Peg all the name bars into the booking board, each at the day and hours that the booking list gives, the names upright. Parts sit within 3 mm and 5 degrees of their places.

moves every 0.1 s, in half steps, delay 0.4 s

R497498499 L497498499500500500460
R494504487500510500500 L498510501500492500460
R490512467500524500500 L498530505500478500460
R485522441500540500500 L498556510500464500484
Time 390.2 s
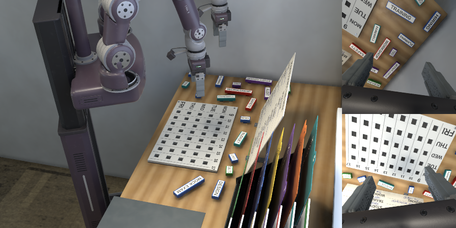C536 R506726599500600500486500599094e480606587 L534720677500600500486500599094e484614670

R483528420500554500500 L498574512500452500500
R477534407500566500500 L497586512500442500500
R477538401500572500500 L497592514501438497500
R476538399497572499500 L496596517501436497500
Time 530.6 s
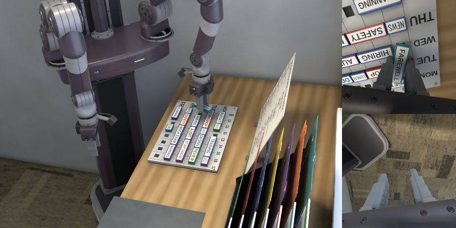C536 R412759558500600500498500400042e413633556 L510765619501600501571499571024e521640612

L428498420498552501500
L427498418498552501500
L429500417499552503500
L430500419499552503500
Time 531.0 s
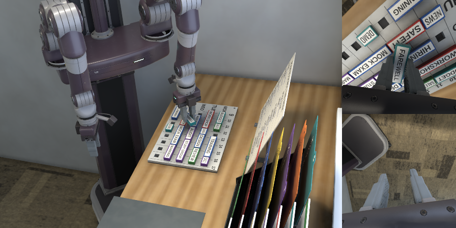C536 R412759558500600500498500400042e412633556 L494766602501600501592499539024e500639595

L433500420498552501500
L442506431498546501500
L454516448498536501500
L470522467498522501500
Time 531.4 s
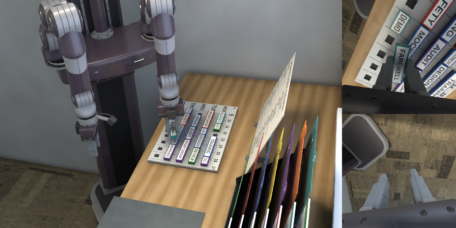C536 R412759558500600500498500400042e412633556 L477766582500600501600500498024e477639588

L484524483498510501500
L493516494498504501500
hold
hold
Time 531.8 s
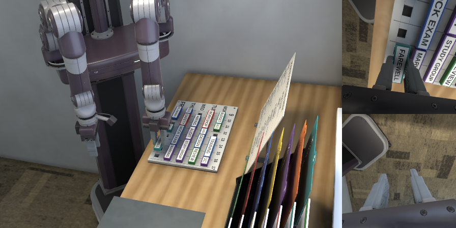C536 R412759558500600500498500400042e412633556 L468768571500600500596500473024e469641585

hold
hold
hold
L503498501
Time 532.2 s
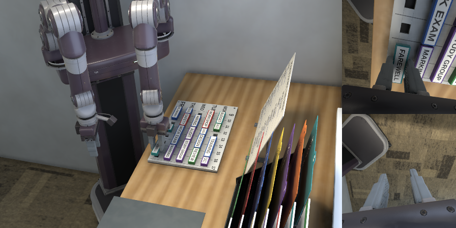C536 R412759558500600500498500400042e412633556 L466771569500600500595500470024e467645583

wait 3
L500506504
L499512507
L500514504
L499514503
L501512502
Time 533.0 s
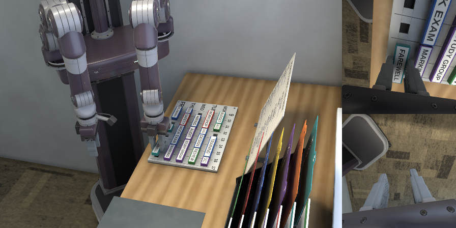C536 R412759558500600500498500400042e412633556 L467771569500600500595500470024e467645583

L501510502
L501506502
hold
hold
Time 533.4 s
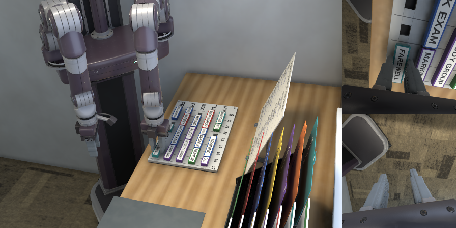C536 R412759558500600500498500400042e412633556 L466774570500600500595500470024e467648582

L501498502
hold
hold
hold
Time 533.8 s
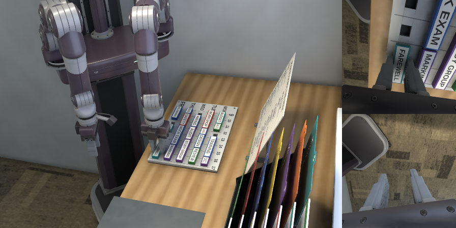C536 R412759558500600500498500400042e412633556 L467775570500600500595500470024e467649582

L501498502500500500511
hold
hold
hold
L499492503
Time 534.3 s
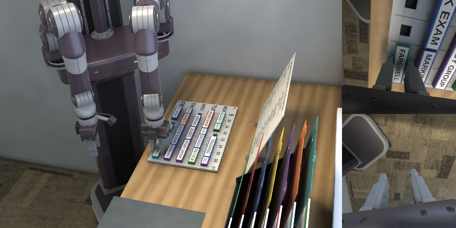C536 R412759558500600500498500400042e412633556 L467775570500600500595500470024e467649582

L498474505
L498460510
L494462522
L488466538500500500540
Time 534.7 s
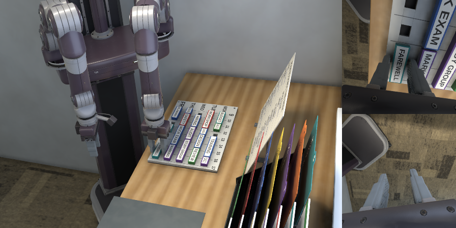C536 R412759558500600500498500400042e412633556 L467775570500600500595500470035e467649582

L485462552500500500540
Re502500499 L482452560500500500531e485452541
L481438563e485440552
L481430561e487432556
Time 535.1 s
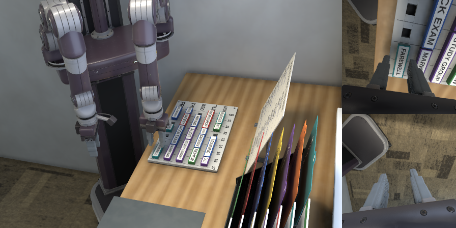C536 R412759558500600500498500400042e412633556 L466768573500600500595500470036e467642585

L483432557
L487442549
L489456535
L494472520
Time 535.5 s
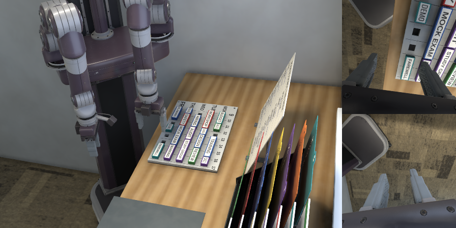C536 R412759558500600500498500400042e412633556 L462756585500600499595500470080e463632593

Re498500501 L498486510e497488503
L499494503502500499500
hold
L499500503
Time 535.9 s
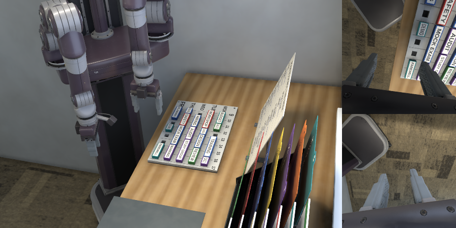C536 R412759558500600500498500400042e413633555 L459745594500600499595500470080e461619604

hold
hold
hold
hold
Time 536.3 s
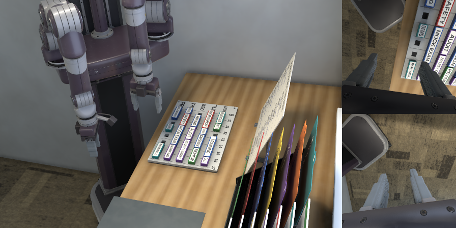C536 R412759558500600500498500400042e413633555 L459745594500600500595500470080e460618603

hold
hold
hold
hold
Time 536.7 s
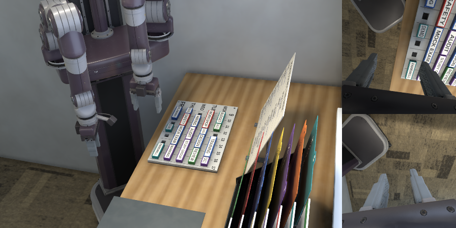C536 R412759558500600500498500400042e413633556 L459745595500600500595500470080e460618603

hold
hold
hold
hold
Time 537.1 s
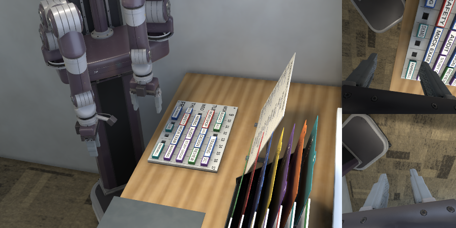C536 R412759558500600500498500400042e413633556 L459745595500600500595500470080e460618603

done
